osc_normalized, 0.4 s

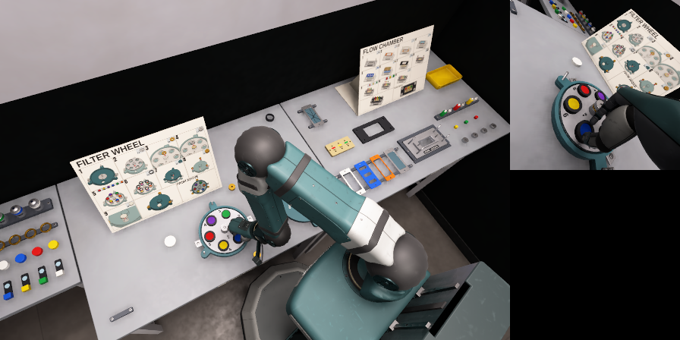R 384 110 895, 0 0 -100, 96 28 0, 8, tips 15 30 124, 16 63 125, 6 44 73. Base. Camera 178 338 1943, 31 -37 -88, -66 -75 9

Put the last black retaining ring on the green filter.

[0.248, -0.345, 0.127, 0.021, 0.012, -0.315, 0.30, -0.002, -0.087, 0.000, -0.001, 0.082, 0.005, 0.000, 0.001, 0.008, 0.000, 0.000, 0.000]
